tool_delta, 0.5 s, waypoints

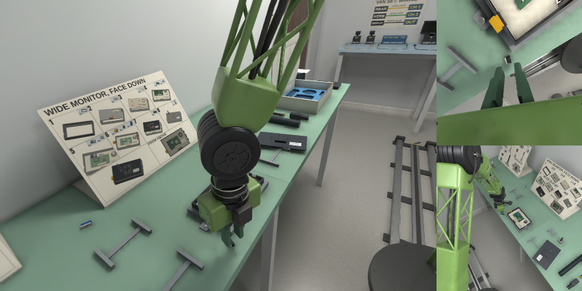R -1 416 296, 0 100 0, 84 0 55, 21. Base. Camera 1246, -4 52 85, 100 8 0

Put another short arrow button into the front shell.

R509500522500500497500 B500500500
